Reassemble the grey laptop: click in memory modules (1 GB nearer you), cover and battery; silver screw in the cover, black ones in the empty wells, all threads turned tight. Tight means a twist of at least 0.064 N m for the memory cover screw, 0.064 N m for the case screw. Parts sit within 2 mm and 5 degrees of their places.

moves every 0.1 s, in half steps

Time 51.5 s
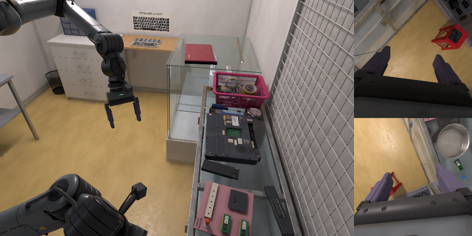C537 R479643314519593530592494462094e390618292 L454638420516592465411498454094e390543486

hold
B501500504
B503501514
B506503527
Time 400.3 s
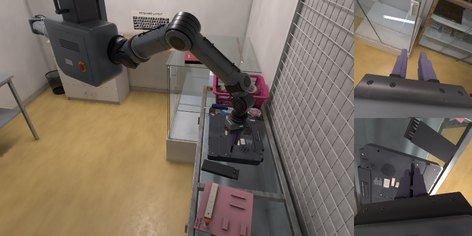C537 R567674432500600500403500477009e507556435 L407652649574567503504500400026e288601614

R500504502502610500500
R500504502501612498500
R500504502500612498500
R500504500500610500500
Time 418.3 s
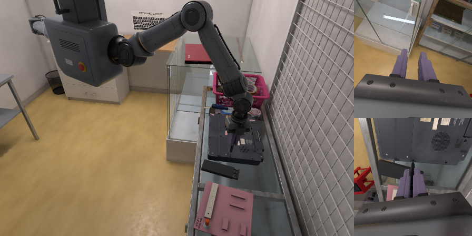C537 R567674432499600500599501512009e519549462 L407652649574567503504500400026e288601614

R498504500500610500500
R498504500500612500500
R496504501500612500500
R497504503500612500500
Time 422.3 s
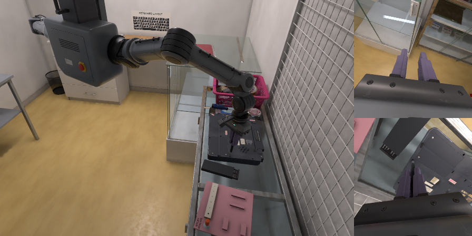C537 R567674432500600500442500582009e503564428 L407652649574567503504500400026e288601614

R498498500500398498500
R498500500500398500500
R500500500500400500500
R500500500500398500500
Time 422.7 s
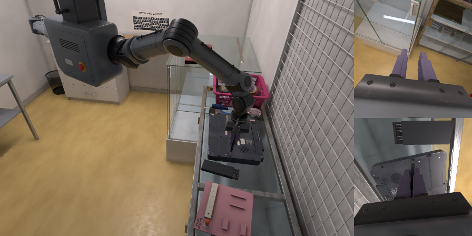C537 R567674433500600500401500517009e505558432 L407652649574567503505500400026e288601614

R498500500500398500500
R498500500500400500500
R500500498500400500500
R500500498500398500500
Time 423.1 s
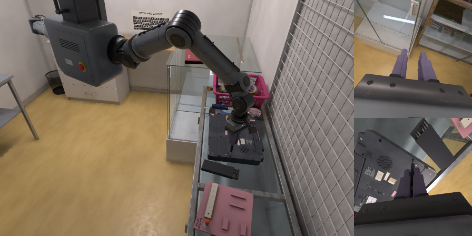C537 R567674432500600500424500435009e508554438 L407652649574567503505500400026e288601614

R500500500500398500500
R500500500500398500500
R500498498500400500500
R500498498500400500500
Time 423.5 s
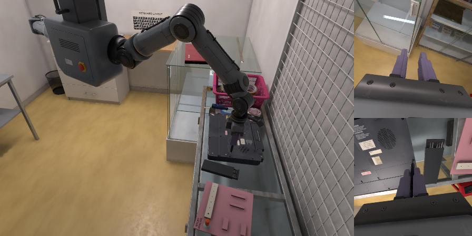C537 R567674432500600500483500401009e511550445 L407652649574567503505500400026e288601614

R500500498502398500500
R500500500502398500500
R501500498500400498500
R502500500500400500500
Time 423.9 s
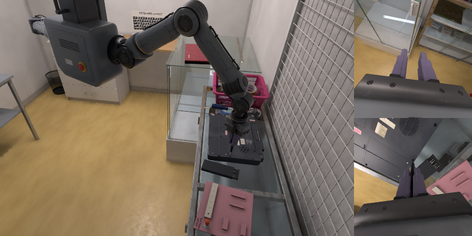C537 R567674432500600500557500418009e514548452 L407652649574567503505500400026e288601614

R500500500500398500500
R502500500500398500500
R502500500500400500500
R500500500500400500500
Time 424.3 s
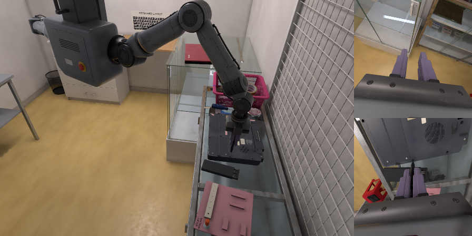C537 R567674432500600500600500492009e518548460 L407652649574567503505500400026e288601614

R500500500500406500500
R500504500500442500500
R500506500500490500500
R498506500500544500500
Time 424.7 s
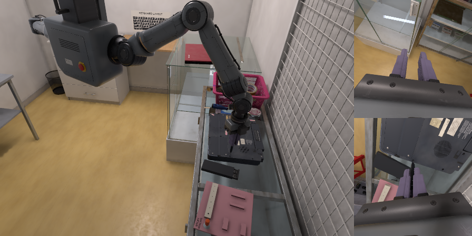C537 R567674432500600500593500535009e521549464 L407652649574567503505500400026e288601614

R498504500500588500500
R498504500500608500500
R499504502500610500500
R497504503500610500500
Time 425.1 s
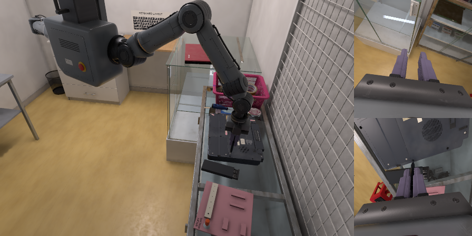C537 R567674432499600500596500472009e517548457 L407652649574567503504500400026e288601614

R497504503502610500500
R497504503502612500500
R499504502500612500500
R499504502500612500500
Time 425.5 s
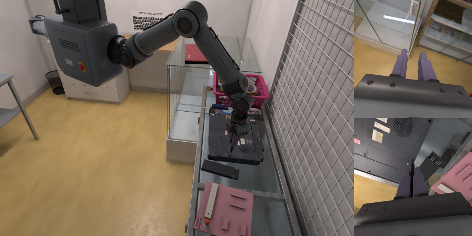C537 R567674432500600500534500406009e513549449 L407652649574567503504500400026e288601614

R499504502502610500500
R499504502502610500500
R499504504500612500500
R499504504500612500500
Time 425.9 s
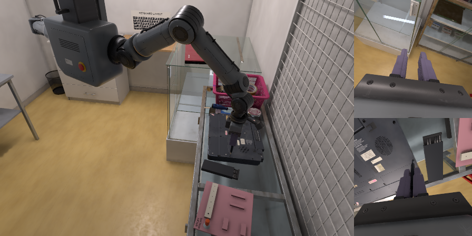C537 R567674432500600500453500412009e509552441 L407652649574567503504500400026e288601614

R499504502502610500500
R500504502502610500500
R500504502500612500500
R500504502500612500500
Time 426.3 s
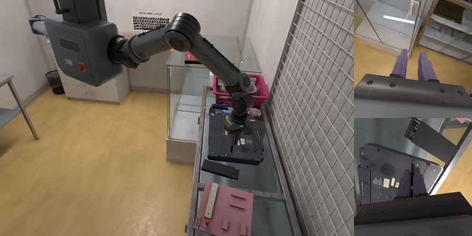C537 R567674433500600499403500476009e506556435 L407652649574567503504500400026e288601614

R499504502502610500500
R500504502502610500500
R500504502502612500500
R500504500502612500500
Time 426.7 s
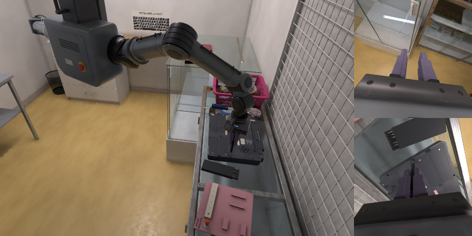C537 R567674433500600499412501547009e504562429 L407652649574567503504500400026e288601614

R498504500502610500500
R499504502500610500500
R499504502502612501500
R498504500502612500500
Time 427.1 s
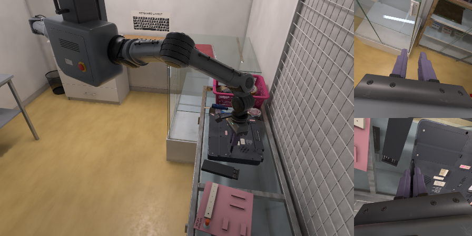C537 R568674432500600499476501597009e502567425 L407652649574567503505500400026e288601614

R498504500500610500500
R498504500500610500500
R498504500502604500500
R498504500502566500500
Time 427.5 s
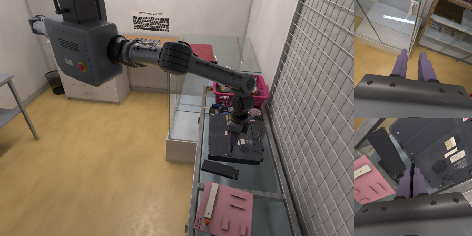C537 R568674432500600499555500584009e501573422 L407652649574567503505500400026e288601614

hold
R499504502500506502500
hold
hold
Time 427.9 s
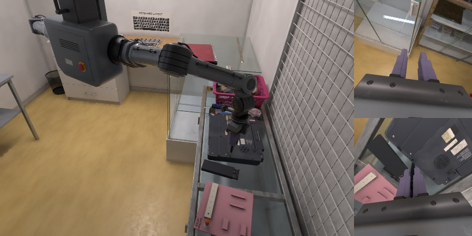C537 R568674432500600500570500572009e501574422 L407652649574567503504500400026e288601614

R498500500
R498496500500494500500
R500496500500456500500
R500498500500414500500
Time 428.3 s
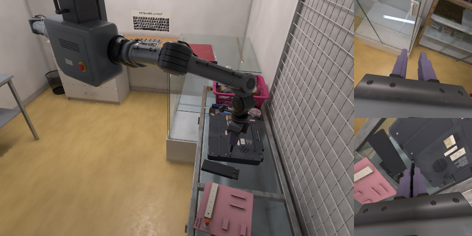C537 R567674432500600500558500581009e501572422 L407652649574567503505500400026e288601614

R500498500500396500500
R500500502500392500500
R500500502500392500500e505480511
R500500500500400500500
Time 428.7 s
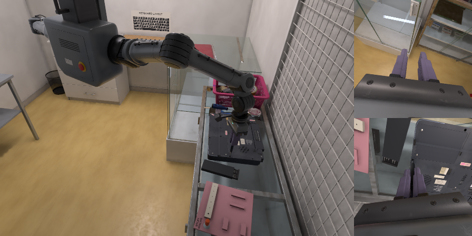C537 R568674432500600500481500598009e502567425 L407652649574567503504500400026e288600614

R498504500500438500500
R497508503500484500500
R499506502500532500500
R500506500500566500500
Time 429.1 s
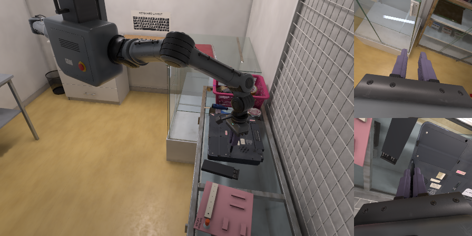C537 R567674433500600500471500596009e502566426 L407652649574567503504500400026e288600614

R498506500500580500500
R498506500500584500500
R498506500500586500500
R498506500500586500500
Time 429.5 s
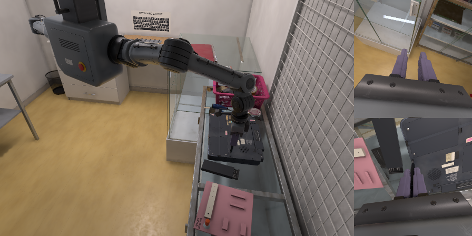C537 R567674432500600499532501595009e501570423 L407652649574567503504500400026e288600614

R498506500502584500500
R498506500502578500500
R498506500500550500500
R498506500500520500500
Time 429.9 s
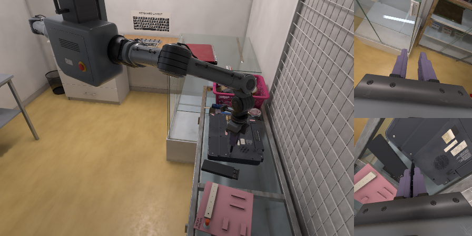C537 R567674432500600500569500572009e500574421 L407652649574567503505500400026e288600614

hold
hold
R498502500
R500500500
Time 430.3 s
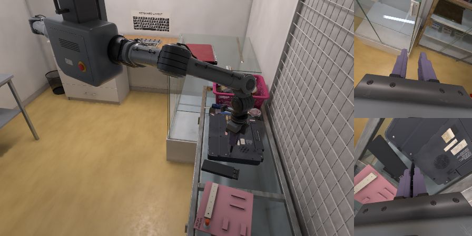C537 R567674432500600500570500571009e500574421 L407652649574567503505500400026e288600614

R500496500
R502494500500494502500
R502496500500454500500
R502498500500412500500
